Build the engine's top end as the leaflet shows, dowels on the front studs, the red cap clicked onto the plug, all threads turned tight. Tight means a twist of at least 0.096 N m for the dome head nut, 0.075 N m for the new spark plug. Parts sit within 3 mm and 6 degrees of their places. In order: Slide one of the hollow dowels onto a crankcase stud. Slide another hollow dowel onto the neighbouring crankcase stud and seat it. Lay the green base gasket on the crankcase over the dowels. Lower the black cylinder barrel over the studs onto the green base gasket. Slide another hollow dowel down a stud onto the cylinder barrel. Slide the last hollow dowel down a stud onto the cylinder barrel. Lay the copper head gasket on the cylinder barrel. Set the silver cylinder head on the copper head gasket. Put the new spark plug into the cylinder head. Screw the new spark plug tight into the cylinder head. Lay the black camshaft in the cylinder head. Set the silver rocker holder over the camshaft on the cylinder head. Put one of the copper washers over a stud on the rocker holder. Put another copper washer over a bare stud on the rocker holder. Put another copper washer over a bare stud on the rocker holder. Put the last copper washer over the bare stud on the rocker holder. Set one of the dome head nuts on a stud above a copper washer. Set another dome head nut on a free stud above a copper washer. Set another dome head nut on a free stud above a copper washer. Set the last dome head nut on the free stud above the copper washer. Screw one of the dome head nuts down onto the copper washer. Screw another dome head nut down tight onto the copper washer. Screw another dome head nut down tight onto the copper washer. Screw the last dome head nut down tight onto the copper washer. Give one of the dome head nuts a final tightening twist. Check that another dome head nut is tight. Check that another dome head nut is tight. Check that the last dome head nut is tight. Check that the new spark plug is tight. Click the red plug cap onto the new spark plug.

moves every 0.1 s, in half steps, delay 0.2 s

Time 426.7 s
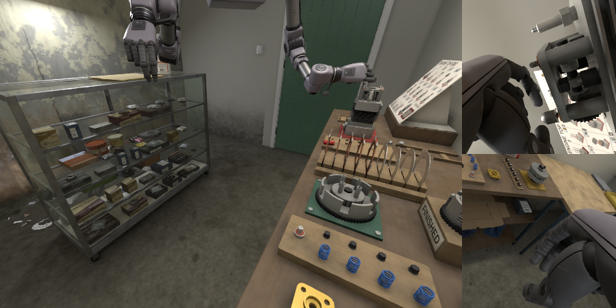C527 R444515398500600500517500401024t515527624i522566626m505566625r489541566l473538560e430500495 L653524481587519545451526583013t516473608i523434609m505457574r489460566l473463559e586490553

L510480480480488513500
L513488476472484517500
L518492474469480523500
L521492470466478524500
L521492468465476524500
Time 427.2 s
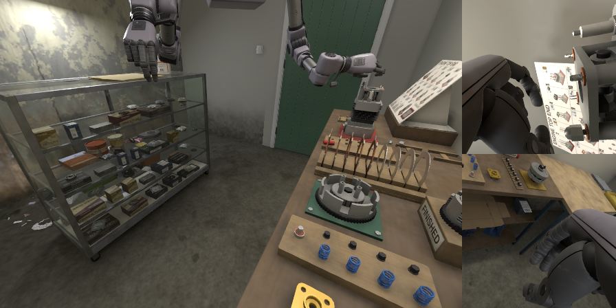C527 R444515398500600500516500401024t515527624i522566626m505566625r489541566l473538560e430500495 L655520477578537550439533572013t516473608i523434609m505457574r489460566l473463559e589491549

L518494472467478522500
L517496476471480521500
L516496479474484518500
L512496485480488513500
L507498489487490509500
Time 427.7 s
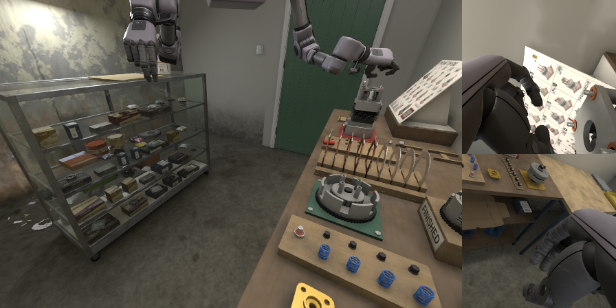C527 R444515397500600500516500401024t515527624i522566626m505566625r489541566l473538560e430500495 L660520470557567548419536546013t516473608i523434609m505457574r489460566l473463559e596492539

L504498493492494506500
L503500497495498503500
hold
L500500500
hold
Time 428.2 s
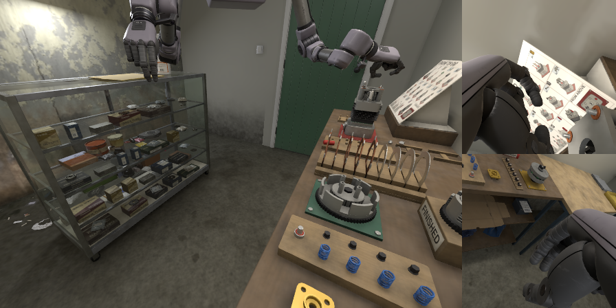C527 R444515397500600500516500401024t515527624i522566626m505566625r489541566l473538560e430500495 L661520467549575544414534538013t516473608i523434609m505457574r489460566l473463559e600491536

hold
B502499501
B506497505
B513493511
B521489516
B529486521
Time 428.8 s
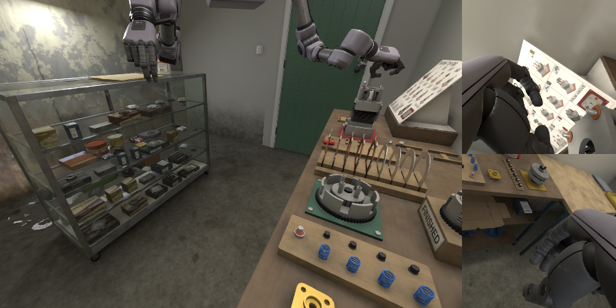C527 R445516394500600500518500402024t515527624i522566626m505566625r489541566l473538560e430500491 L661520467549575545414534537013t516473608i523434609m505457574r489460566l473463559e598491534

B535483526
B541481531
B546478534
B552476538
B556474541
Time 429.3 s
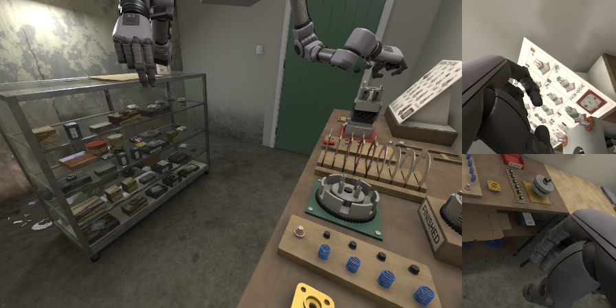C527 R453516367500600500528500404024t515527624i522566626m505566625r489541566l473538560e427500461 L660520462544575549410534528013t516473608i523434609m505457574r489460566l473463559e591491523

B559473545
B562472547
B563471547
B565470548
B564471547
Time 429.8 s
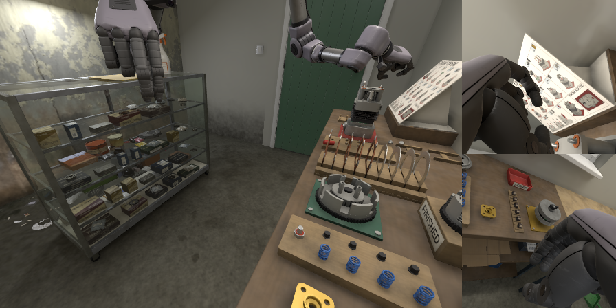C527 R471515325500600500544500410024t515527624i522566626m505566625r489541566l473538560e430500414 L659520454535575556407534512013t516473608i523434609m505457574r489460566l473463559e581490502

B562472546
B561472546
B560472545
B556474542
B552476538
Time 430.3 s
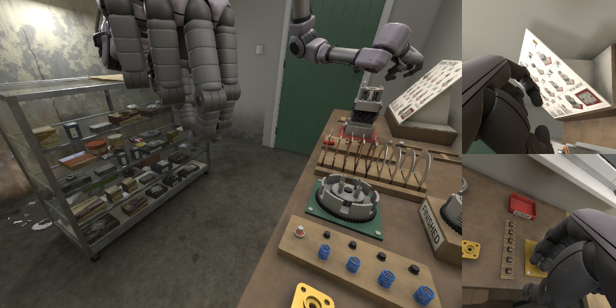C527 R497515285500600500559500419024t515527624i522566626m505566625r489541566l473538560e441500366 L659520445525575561406534495013t516473608i523434609m505457574r489460566l473463559e574490479

B547478535
B540481530
B534483526
B528486522
B521490516
